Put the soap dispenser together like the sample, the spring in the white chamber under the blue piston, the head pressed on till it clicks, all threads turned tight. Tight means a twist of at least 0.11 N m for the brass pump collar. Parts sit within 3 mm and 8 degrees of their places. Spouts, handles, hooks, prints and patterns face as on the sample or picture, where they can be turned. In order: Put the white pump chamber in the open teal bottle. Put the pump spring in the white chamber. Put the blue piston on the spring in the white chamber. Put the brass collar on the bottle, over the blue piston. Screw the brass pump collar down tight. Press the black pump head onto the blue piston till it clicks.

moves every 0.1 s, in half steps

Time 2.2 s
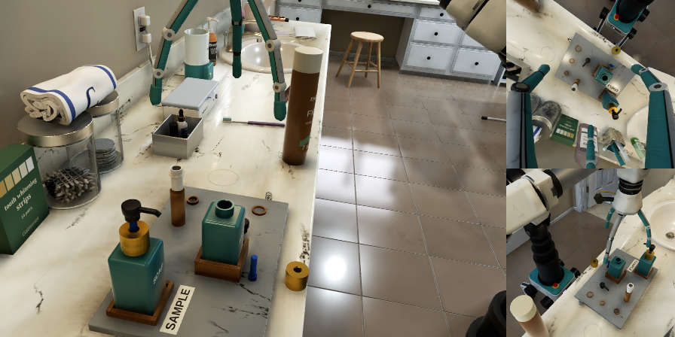C532 R493557386500600500484500401175t500404700i583548700m417548700e546500459

R502498496
B499503500
B495512500
B490525500
B486538500
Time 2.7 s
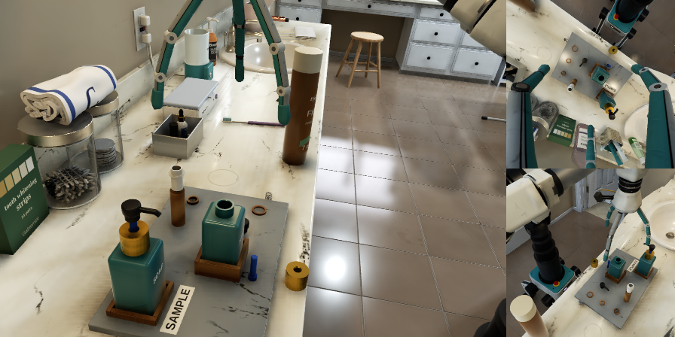C532 R494557381500600499484499401175t500404700i583548700m417548700e546499454

B482548500
B479556500
B477560500
B477562500
B477560500
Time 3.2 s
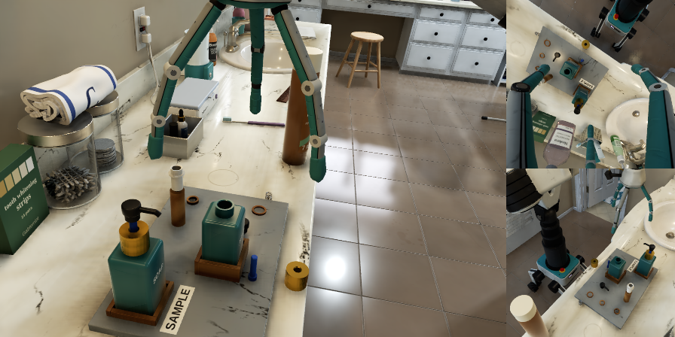C532 R500557347500600500484500401175t500404700i583548700m417548700e552499423

B478556499
B480550500
B484542500
B488531500
B493519500
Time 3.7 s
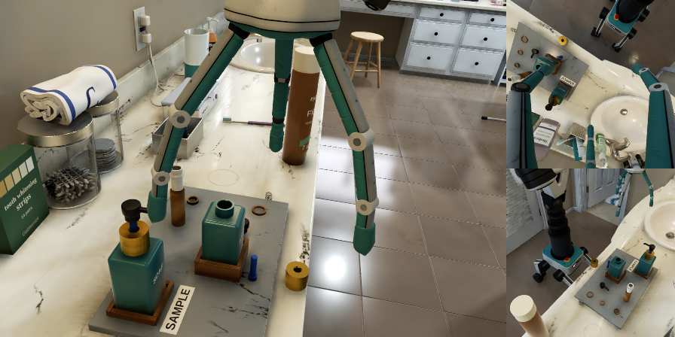C532 R505557324500600500484500401175t500404700i583548700m417548700e559500400

hold
hold
hold
hold
hold
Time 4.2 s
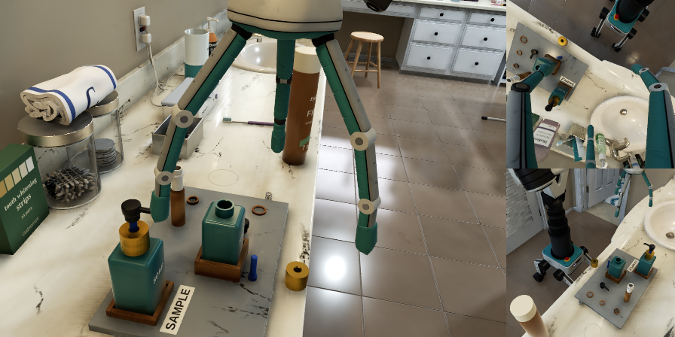C532 R506557326500600499484499401175t500404700i583548700m417548700e559500399

hold
hold
hold
hold
R503498499
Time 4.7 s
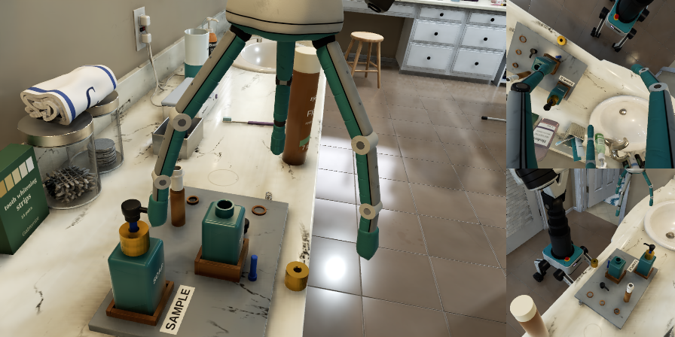C532 R506557324500600500484500401175t500404700i583548700m417548700e558500397

hold
hold
R499490506t500501500i499500500m501500500
R494482517t500507500i494497500m506497500
R482484547t500512500i490494500m510494500
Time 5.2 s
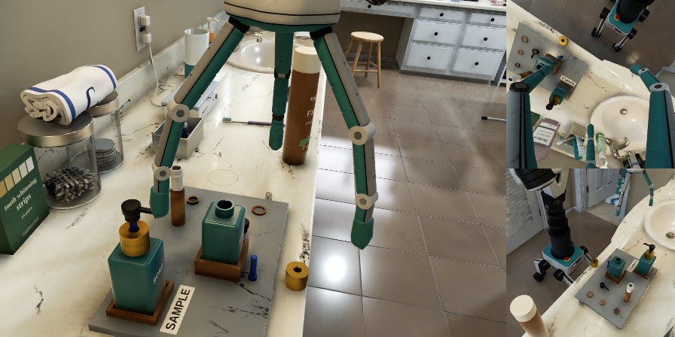C532 R505555326500600500484500401170t500409700i579546700m421546700e559499398

R469492574t500511500i490494500m510494500
R459508598t500511500i491494500m509494500
R453520611t500511500i491494500m509494500e522532542
R454530613t500511500i491495500m509495500e524536543
R454534613t500511500i490495500m510495500e522532537
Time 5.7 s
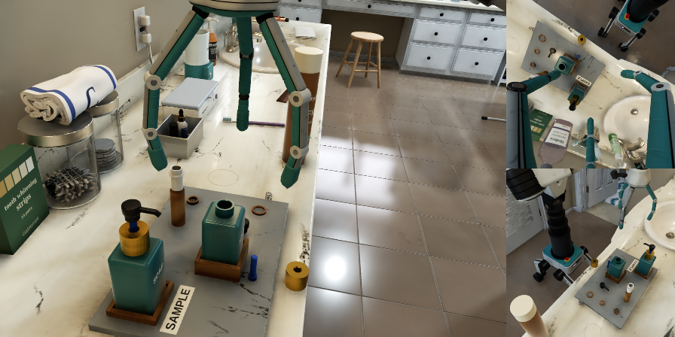C532 R496558348501600499484499401132t500428700i563536700m437536700e563505406

R455538611t500511500i490495500m510495500
R453542611t500511500i490495500m510495500
R454546609t500511500i490494500m510494500
R454548609t500511500i490494500m510494500
R455550607t500511500i490494500m510494500e504532515
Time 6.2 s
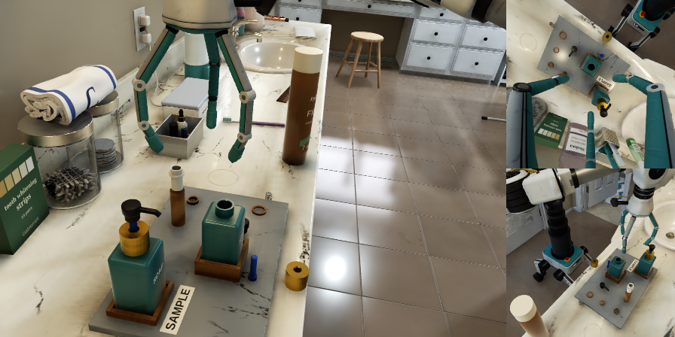C532 R485568372501600499484499401096t500446700i547527700m453527700e566512412

R457554606t500512500i490494500m510494500e505532513
R459558602t500512500i490494500m510494500e500532509
R462562597t500512500i490494500m510494500e496532505
R465562581t500512500i490494500m510494500e493532501
R476556559t500512500i489494500m511494500
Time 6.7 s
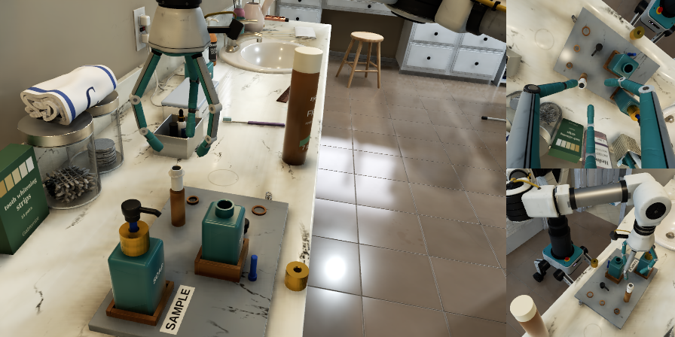C532 R476582393501600499484499401059t500466700i532518700m468518700e566519413

R486546533t500512500i489494500m511494500
R496532513t500506500i495497500m505497500
R499514502t500504500i495497500m505497500
Rt500509498i489493497m511493497
Rt500501500i498499500m502498500
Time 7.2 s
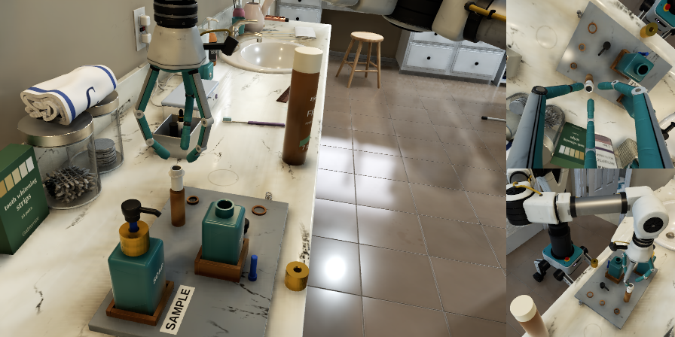C532 R475587397500600500484500401028t500480699i518510698m482510698e565522414

Ri501500500m499500500
hold
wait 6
R504496495
R504494495
hold
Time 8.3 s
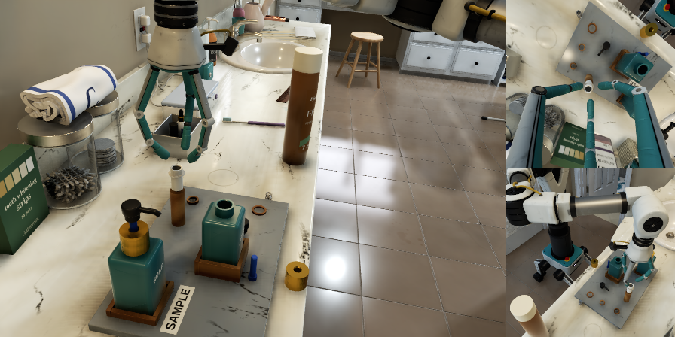C532 R475587396500600500484500401036t500476700i521512699m479512699e566522414

hold
hold
R502498496
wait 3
R498508499
R493520501
R490536502
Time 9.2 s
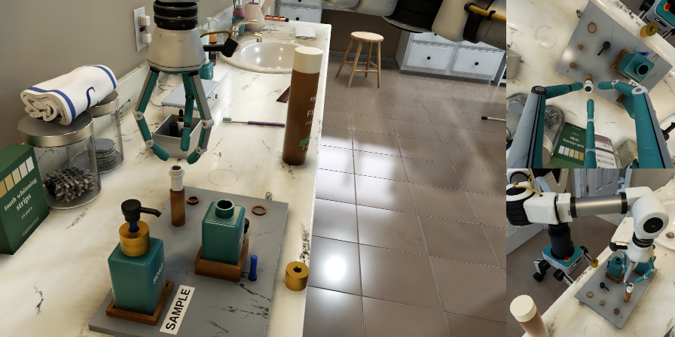C532 R474588396500600500484500401036t500476700i521512699m479512699e565523414

R490540502t500504500i498499500m502499500
R494534499t500506500i496498500m504498500
R499524497t500506500m504498500
R502512496t500506500i496498500m504498500
Rt500506500i496498500m504498500
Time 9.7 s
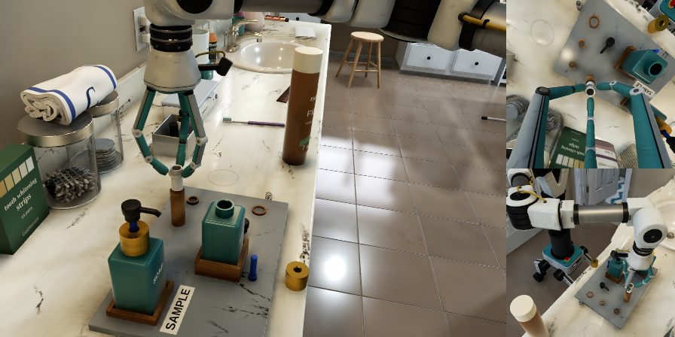C532 R473596397500600500484500401025t500483700i517510699m483510699e564526413

Rt500506500i496498500m504498500
Rt500502499i496498500m504498500
Rt500500499i496498500m500500501
R502496496i496498500m499500500
R502484496t500505499i497498499m505497498
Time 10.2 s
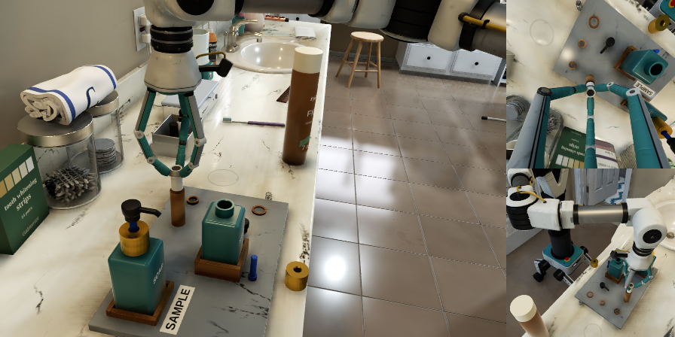C532 R473596397500600500484500401018t500485699i512507700m485508700e564526413

R501466498t500510497i492496496m511494495
R501434498t500511497i491495496m513493495e497472492
R504404497t500509497e493460488
R504380497i490494496m512492496e493450483
R505372494e494446481
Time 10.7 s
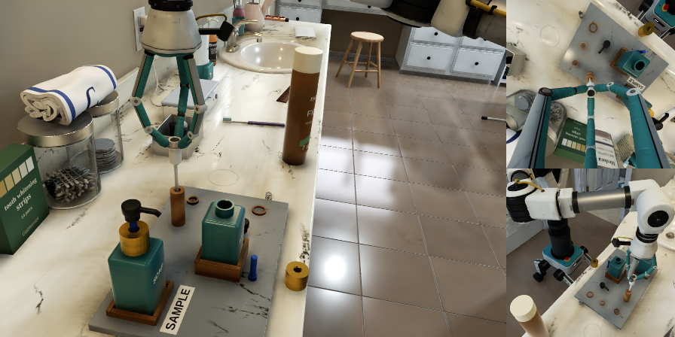C532 R473579397500600500484500401016t500488699i512507699m486509699e564520412

R515372483
R530378466
R552398443
R570424425
R580458412i489495496
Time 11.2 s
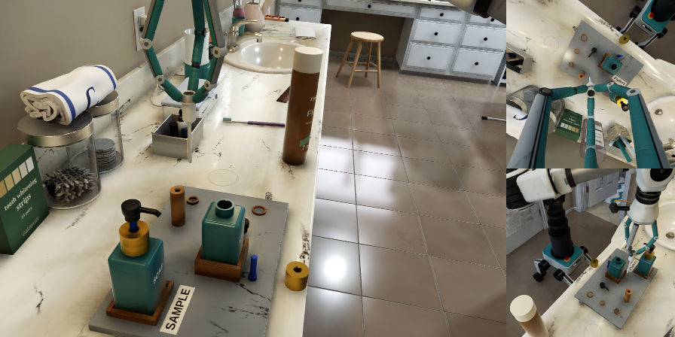C532 R482558387500600500484500401016t500488699i512507699m486509699e567510411

R583484407e534488526
R576508417t500509497i487494495m514490494
R562522432t500510497i485493495m516489494
R539530457t500511496i484492494m517489493
R518528477i485492494
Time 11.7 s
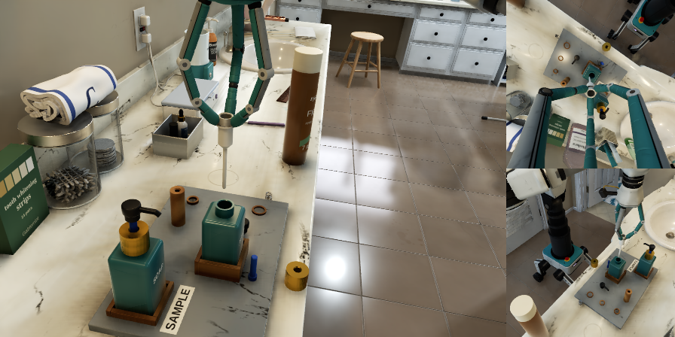C532 R495560373500600500484500401015t500488699i512507699m485508699e573509416

R506516492
Rt500511497
hold
R501498498
hold
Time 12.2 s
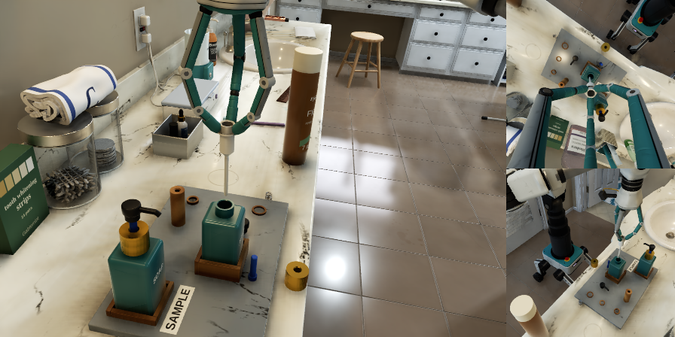C532 R495562373500600500484500401015t500488699i512507699m485508699e573510417

hold
hold
R503510499499500502500
R503526499496500503500
R504554502495500502500t500510497m517491494
R503576499
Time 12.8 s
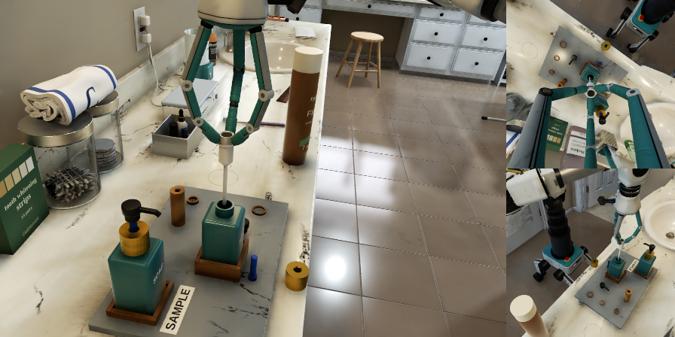C532 R495568373499600498484498401015t500488699i512507699m486508699e574513418

R503588499497500501500e509542518
R502586496t500506498i489495496m513493495e508538515
R503574499e509532513
R504564497m514493495e505528509
R502556496e500522504
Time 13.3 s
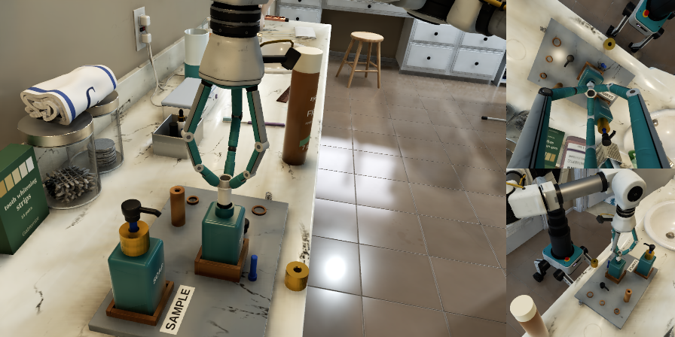C532 R495585373499600497484497401016t500488699i512507699m486508699e575520421

R502552496
R501540498
R501528498
R501514498
hold
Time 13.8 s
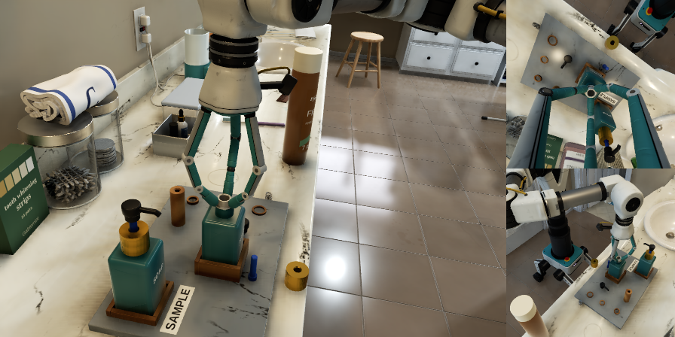C532 R495593373499600497484497401016t500488699i512507699m486509699e575523422

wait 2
Rt500503499i494498498m507496497
R502496496t500499500i499500500m500500501
Ri501500500m499500500
Rt500498500i502501500m498501500
Rt500498500i502501500
Rt500497500i503502500m498501500
R503496499t500493500i505503500m496502500
Rm497501500
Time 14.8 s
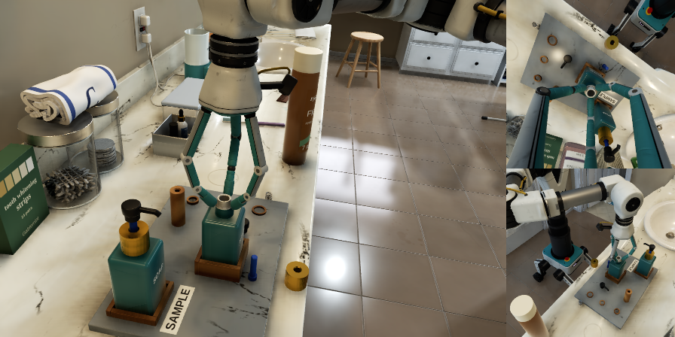C532 R495593373499600497484497401025t500482699i516510699m482510700e575523422

hold
R501490498t500501500i499499500m502499500
R501476498
R506466510500498500500
R516464528
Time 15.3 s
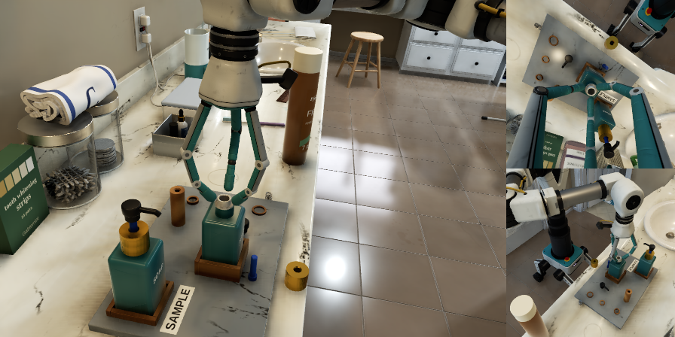C532 R495590373499600497485497401027t500480699i517510699m482510700e576522422

R529480559501494498500
R540504586503492499500
R550530607503490499500e577520544
R553546615503490499500
R553556615503488499500
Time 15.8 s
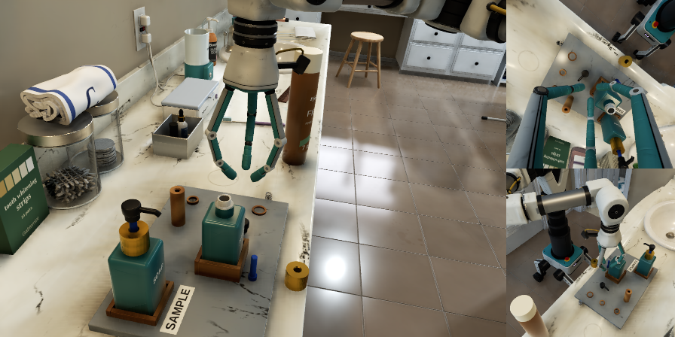C532 R503592391499600498490497401027t500480699i517510699m483510700e588525429

R551564611503488499500
R549572606504488500500
R546578602504488500500
R543580590504490500500
R534578572502492501500
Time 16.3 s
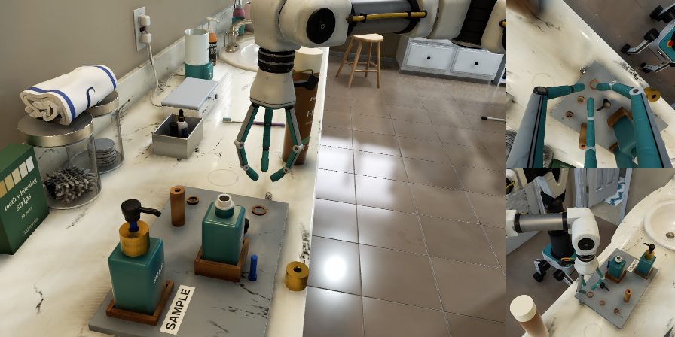C532 R513608415500600499499499400027t500480699i517510699m483510700e603532435

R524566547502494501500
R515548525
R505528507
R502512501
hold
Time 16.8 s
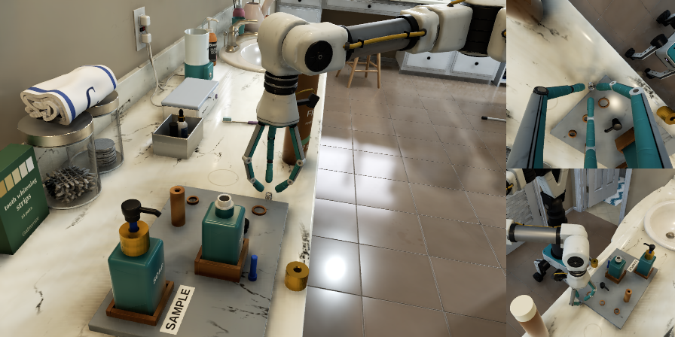C532 R516618422500600500502500400027t500480699i517510699m483510700e607535436

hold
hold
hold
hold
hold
